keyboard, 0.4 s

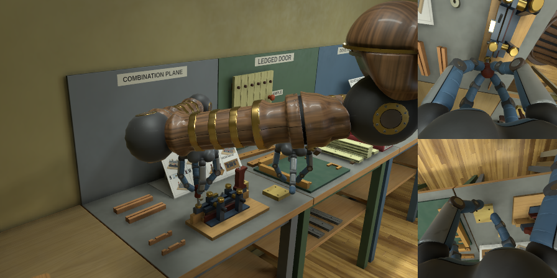R 320 614 1299, 0 100 0, -98 0 18, 30, tips 0 -25 179, 147 0 157, 0 25 179, -146 0 157. L -29 580 1152, 0 100 0, 97 0 22, 25, tips 0 23 178, 22 0 177, 0 -22 178, -23 0 178. Base. Camera 728, 0 33 94, 100 -1 0

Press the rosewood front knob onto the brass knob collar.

R> x1 L> f1 s1 x15 index 2 -1 1
